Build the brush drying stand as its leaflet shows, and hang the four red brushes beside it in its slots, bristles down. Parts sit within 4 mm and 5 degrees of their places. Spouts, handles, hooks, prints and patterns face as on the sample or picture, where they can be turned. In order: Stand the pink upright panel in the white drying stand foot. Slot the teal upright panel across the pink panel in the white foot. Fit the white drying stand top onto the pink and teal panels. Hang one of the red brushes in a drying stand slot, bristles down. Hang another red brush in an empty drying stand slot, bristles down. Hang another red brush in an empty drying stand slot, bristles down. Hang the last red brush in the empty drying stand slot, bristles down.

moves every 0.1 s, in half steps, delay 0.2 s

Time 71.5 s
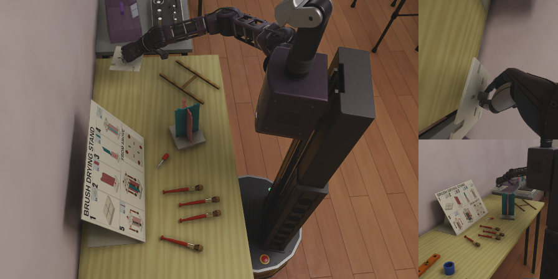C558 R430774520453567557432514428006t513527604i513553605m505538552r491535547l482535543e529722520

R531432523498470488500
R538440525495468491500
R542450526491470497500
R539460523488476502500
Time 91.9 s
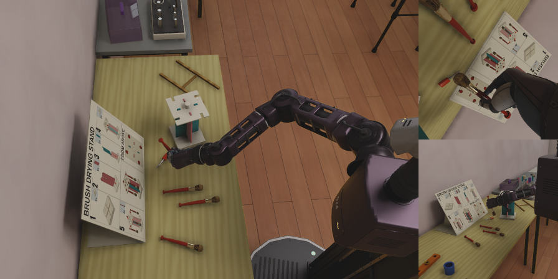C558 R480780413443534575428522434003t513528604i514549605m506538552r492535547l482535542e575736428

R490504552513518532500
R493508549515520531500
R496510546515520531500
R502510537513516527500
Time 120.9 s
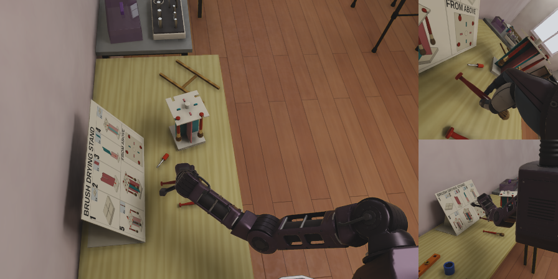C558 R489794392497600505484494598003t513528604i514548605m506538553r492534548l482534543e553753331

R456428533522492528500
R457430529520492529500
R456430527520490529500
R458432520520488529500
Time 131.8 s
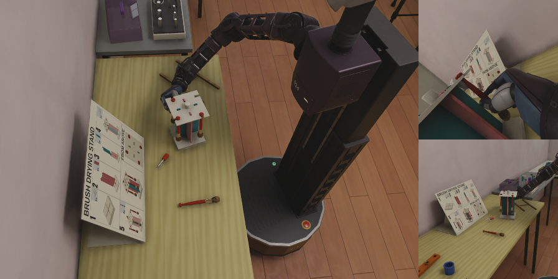C558 R480783457528504404404499472003t513528604i513549606m506538552r491536547l482535543e536740524

Rt501500500i500499500
Rt500498500i500502500
Rt500496500i499504500
Rt500494500i500508499m500500502r500500501l500500501
Rm500497504r500500503l500499503
Rt500498500i500504500m500497505r500498505l500499502
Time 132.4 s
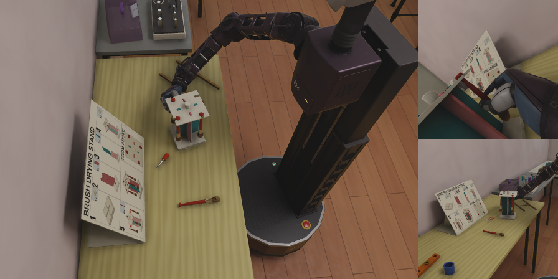C558 R480783457528504404404499472009t513524604i513553605m506538553r491536547l482535543e536740524

Rm500500505r500499503l501499504
Rm500500505r500498503l500500503
Ri500499500m500500503r500499503
Rm500500502
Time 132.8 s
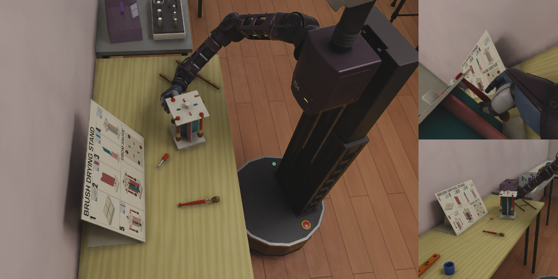C558 R480783457528504404404499472013t513522604i513557605m506536559r491534552l482534547e536740524

Rm500500502r500500502l500500501
hold
Rm499501501r500500501
Rt500504500i500495500l501499501
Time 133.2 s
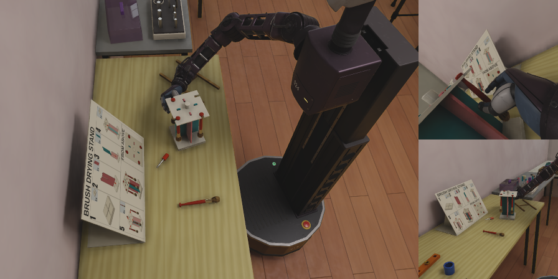C558 R480783457528504404404499472012t513522604i513557605m506536561r492534555l481534549e536740524

hold
Rt500504500i500495500
Rt500504500i501494500
Ri500496500
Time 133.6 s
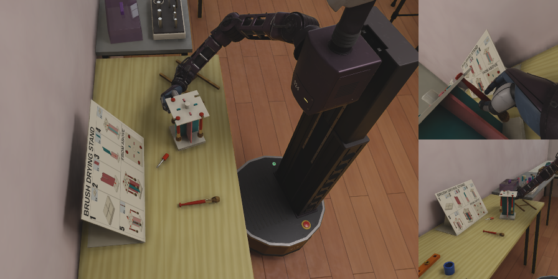C558 R480783457528504404404499472007t513525604i513552606m505537562r492534555l482533550e536740524

Rt500504500
Rt500503499i500496498
Rt500507498i501491497m500500498r500500498l500500498
Rt501508497i502490496m501500497
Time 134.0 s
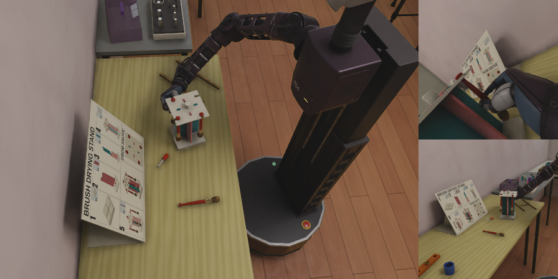C558 R480783457528504404404499472004t513527605i513550606m505537562r492534555l482533550e536740524

Rt501509497i502491497r500500497l501500498
Rm500500497l501500498
R501498502r500500498
Rm500500497r500500498l500500498
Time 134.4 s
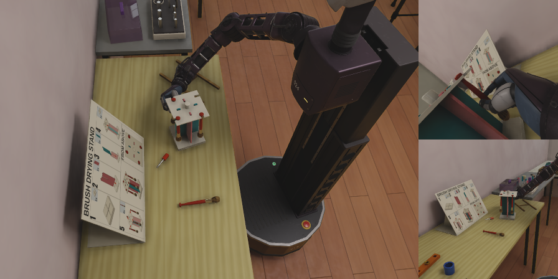C558 R480783457528504404404499472003t513527604i514548605m506537559r492533553l483533547e536740524

R501498502
Rt500507498i500493498r500500498
Rt500503499i500497499m500500501r500501500
Rt500499500i500501500r500500501l500500501
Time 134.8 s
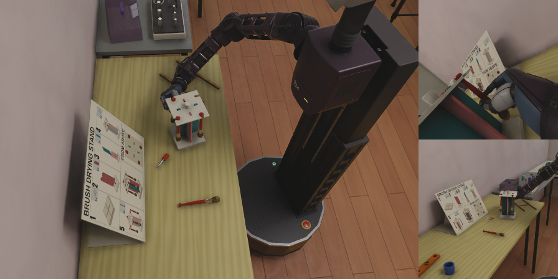C558 R480782457528504404404499472003t513528604i514549605m506537556r492533551l482533546e535740524

Rt500497500i500503500
Rt500495500i500505500
hold
Rt500498500i500504500m500500502r500500501l500500501
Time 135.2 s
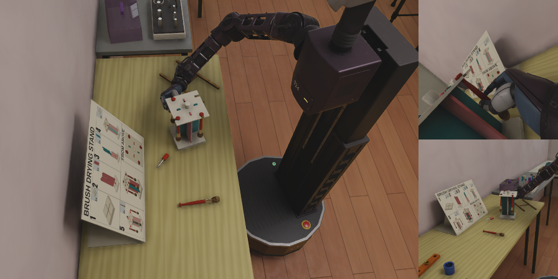C558 R479782457528504404404499472006t513525604i514551605m505537557r492533551l482533546e535740524

Ri499503500m500499503r500500502
Rm500499503l500500502
Rm500500503r500500502
hold
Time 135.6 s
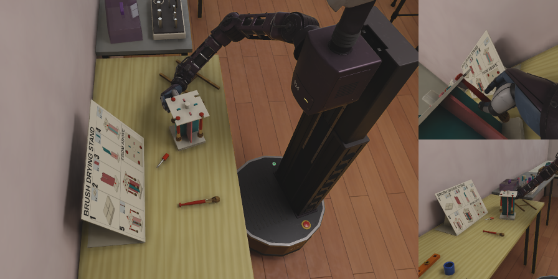C558 R480782457528504404404499472011t513522604i513556605m506536560r492533553l482533548e536740524

Rr500500501l500500501
Rr500501501l500500501
hold
R499498504l501500501
R497498516
R490496535
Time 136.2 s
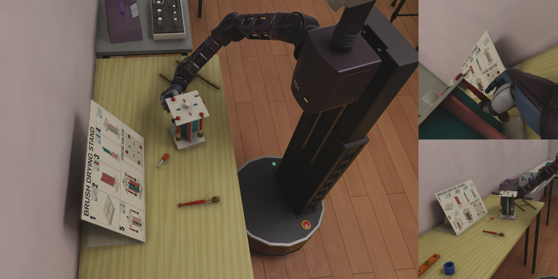C558 R480782457528504404404499472012t513522604i513556605m506537562r492534555l482533549e535739524

R484490552501498502500t500497500i500503500
R480458553505492509500
R478424541510486518500
R483408518514480523500
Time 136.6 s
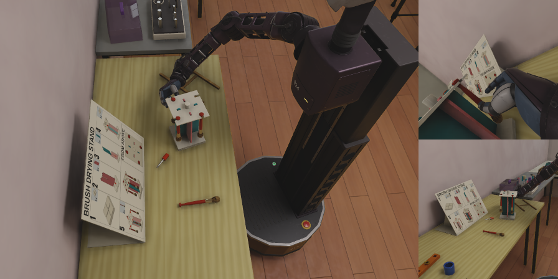C558 R477782464528505404404498472012t513522604i513557605m506537562r492534555l482533550e535738525

R492410494515478527500
R501420470516476528500
R507436451516476528500
R513452437515476527500
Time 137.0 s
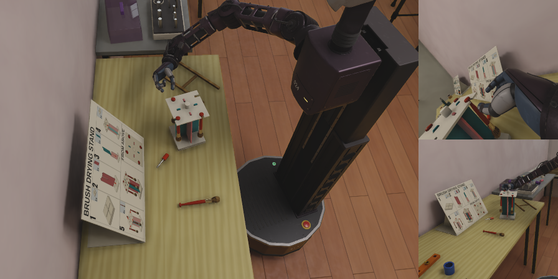C558 R474765469539518410410487459016t513520604i513559605m506537562r492534555l482533550e532727530

R517460425516474528500
R522470415516474528500
R527480409514476529500
R530488406514478529500
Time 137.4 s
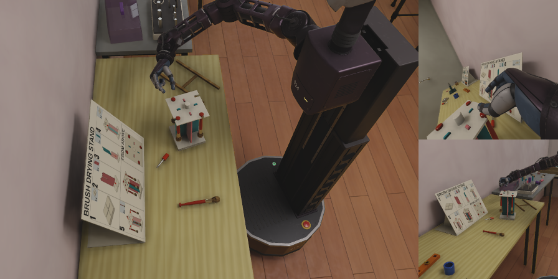C558 R477754455549540423425475439016t513520604i513559605m506537562r492534555l482533550e527720528

R530494401516478528500
R534502398518476528500
R535508398516478528500
R535512398516478528500
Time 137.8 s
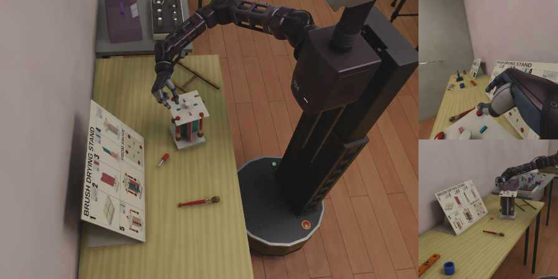C558 R482753438551556435440469426016t513520604i513559605m506537562r492534555l482533550e523720523

R537518397516478530500
R538524399518478530500
R539530401518478530500
R538536405518480528500
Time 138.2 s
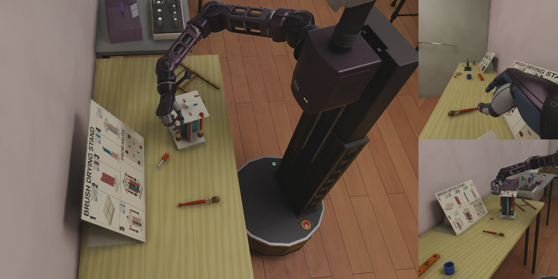C558 R490757415546575453463469413016t513520604i513559605m506537562r492534555l482533550e512718506

R537542408518480528500
R538548411518478530500
R538554418518478530500
R537562427518478530500
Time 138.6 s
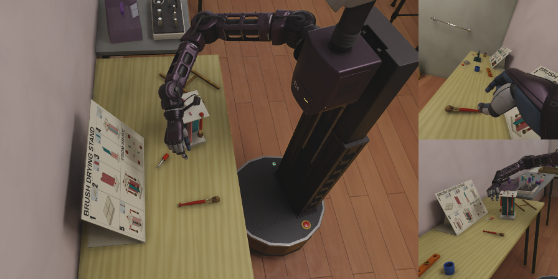C558 R497766396536589471483475405016t513520604i513559605m506537562r492534555l482533550e506715487

R535568434518478530500
R530576446518480530500
R530584456518480528500
R525584473515480525500
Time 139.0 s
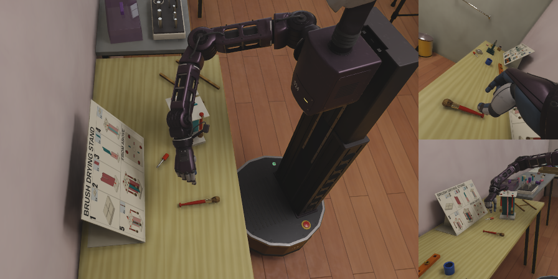C558 R503780381519597488503487401016t513520604i513559605m506537562r492534555l482533550e506715466

R518572485511484522500
R511546496507490515500
R506516498
hold
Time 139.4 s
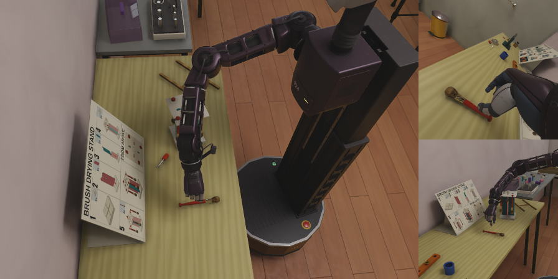C558 R507796376504600499517499402016t513520604i513559605m506537562r492534555l482533550e510720455

hold
R503512501502500499500
R503528501
R504540499
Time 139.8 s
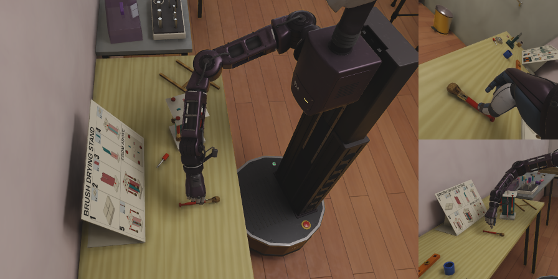C558 R507797376502600500518499402016t513520604i513559605m506537562r492534555l482533550e510721455

R502542499
R503536501
R502526499t500504500i500495500
R502518499
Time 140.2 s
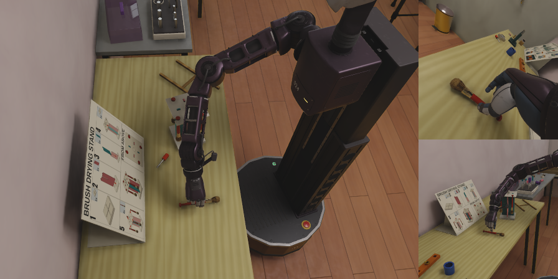C558 R507805377503600501518500402016t513520604i513559605m506537562r492534555l482533550e513727454

R502514499t500504500i500495500
Rt500503500i500494500
Rt500503500i500495500
Rt500503500i501494500
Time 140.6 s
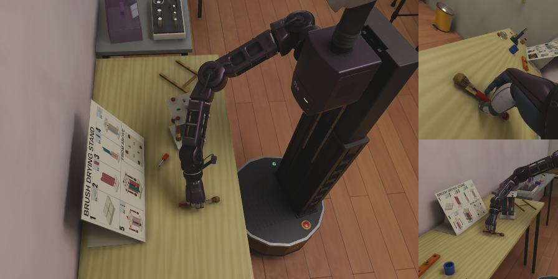C558 R507810377503600501518500402009t513524604i513554606m506537562r492534555l482533550e515731453

Rt500503500i501494500
Rt500504500i501494500
Rt500503499i500496498
Rt500507498i501492496m500500499r500500499l500500499
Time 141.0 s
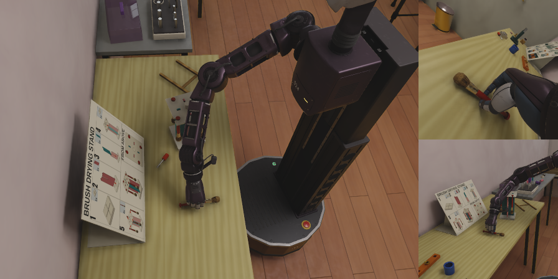C558 R507810376503600501518500402005t513526604i513549606m506537562r492534555l482533550e515731453

Rt501512496i502488494m500500497r500500497l500500498
R502496499
R502488499t501512496i502489496m500500497l501500498
R502472499m500500497r500500498l501500498
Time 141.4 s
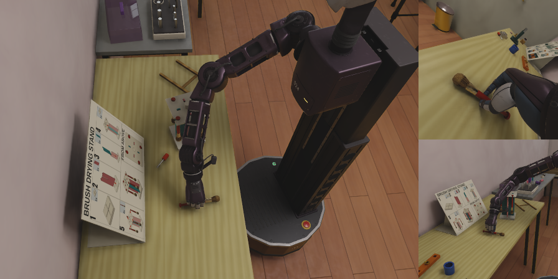C558 R507810377503600501518500402003t513526604i514547605m506537561r492534554l482533549e515731453

R502458499r500500498
R502452499
R504454499m500500497r500500498l500500498
R504472501
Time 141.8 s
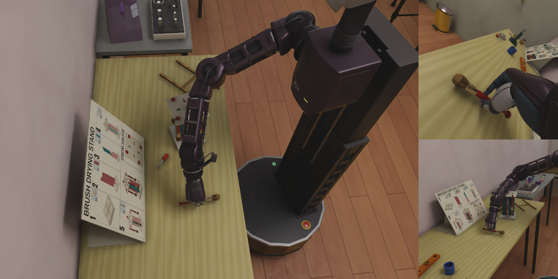C558 R507803377503600501518500402003t513527604i514548605m506537557r492534551l483533546e511724454

hold
R502498499m500501498r499501498l500501498
hold
R504494501499498498500
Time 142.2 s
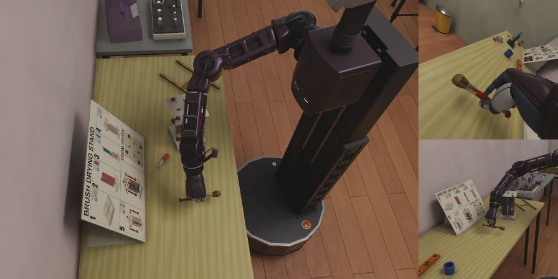C558 R507798377503600501518500402003t513527604i514548605m506537554r492534549l483533545e510721455

R515470506496494493500
R525444513490488489500t502511497r500501499l500501499
R537426522482480485500
R546422529477476482500
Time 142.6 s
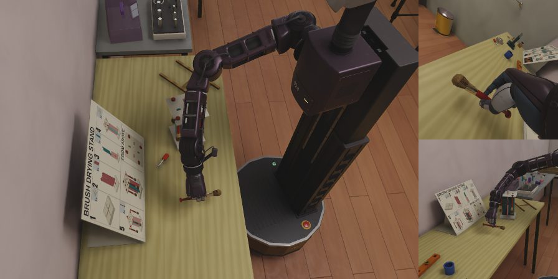C558 R509794377506600498521497402003t513527604i514548605m506538553r491535548l482534543e509719459

R547426533474476485500
R547434535471478489500
R544444538468480492500
R541452541465482497500
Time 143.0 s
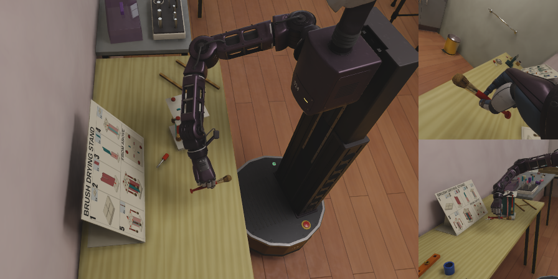C558 R518779383517597484535478409003t513527604i514548605m506538553r492535547l482535542e506720474

R535460543464484499500
R532464544463488504500
R526472546465492508500
R520478548463494510500
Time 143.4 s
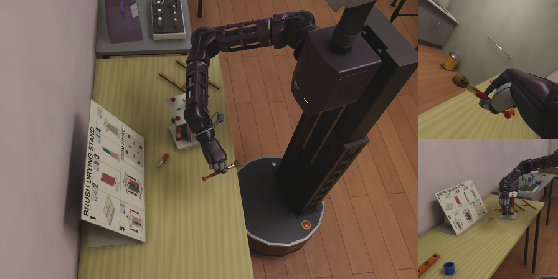C558 R526769391522590462545456422003t513527604i514548605m506538553r492535547l482535542e510726491

R515484552464496512500
R513488553465500516500
R509492554466502520500
R506494555469504521500
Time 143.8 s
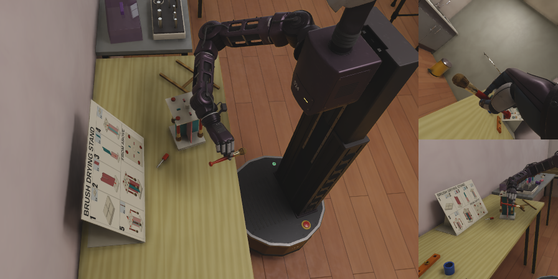C558 R529764400517580443551443436003t513527604i514548605m506538553r492535547l482535542e516732503

R502498558470506523500
R499502559470506525500
R497506562473508528500
R496508563476510529500
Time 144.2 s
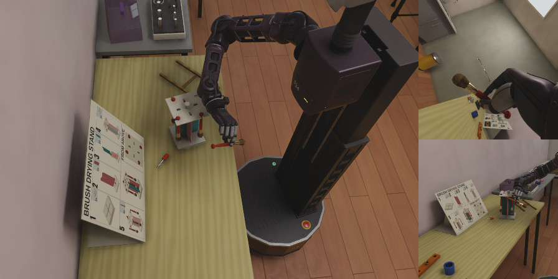C558 R529762413502564424560438449003t513527604i514548605m506538553r492535547l482535542e531738521

R496510563478512530500
R494512563479512532500
R492514564482510534500
R489516563484510533500
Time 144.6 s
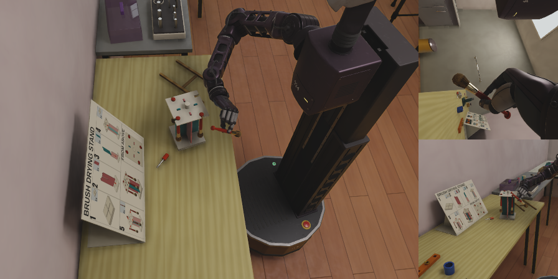C558 R528763427483549414569444455003t513527604i514548605m506538553r492535547l482535542e545738533

R487518563486512534500
R487520563487514536500
R487520561489512535500e547496522
R482524561491512537500
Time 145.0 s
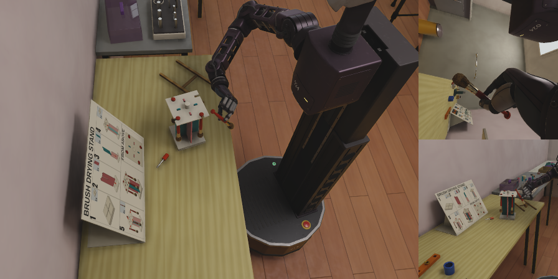C558 R525766439468535412577455455003t513527604i514548605m506538553r492535547l482535542e553735539

R479528558493512536500
R477532556496510537500
R469536552497510537500
R463542548497510537500
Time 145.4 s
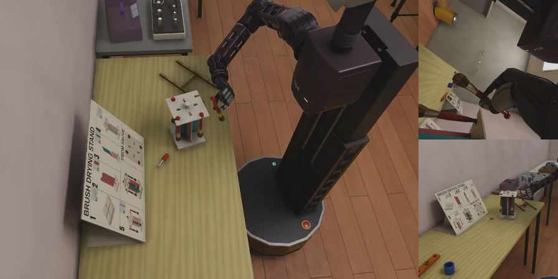C558 R520771454452516414583475450003t513527604i514548605m506538553r492535547l482535542e563735543

R458548537501508534500
R458546525503506528500
R472530511503504516500
hold
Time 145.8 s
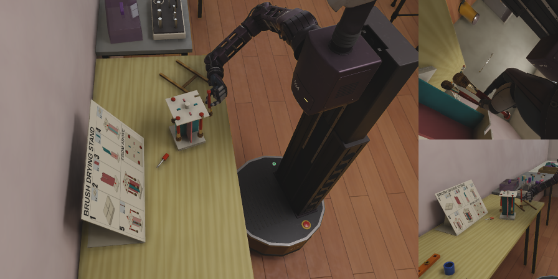C558 R512780464445502417583496445003t513527604i514548605m506538553r492535547l482535542e565742539

hold
R502500499
hold
R499500498
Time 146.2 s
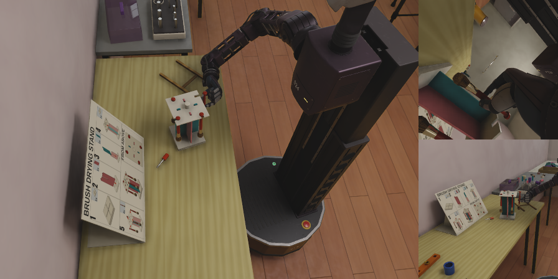C558 R510782465444500417583500444003t513527604i514548605m506538553r492535547l482535542e565743538

R492498494
R485496492499500498500
R482498491497500497500
R484500491
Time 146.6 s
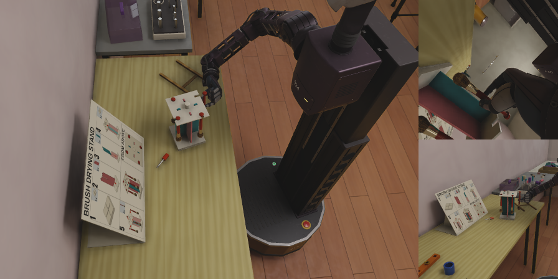C558 R509782465444500417583500444003t513527604i514548605m506538553r492535547l482535542e564744537

R484498491
R485498492
R485500492
R487502492
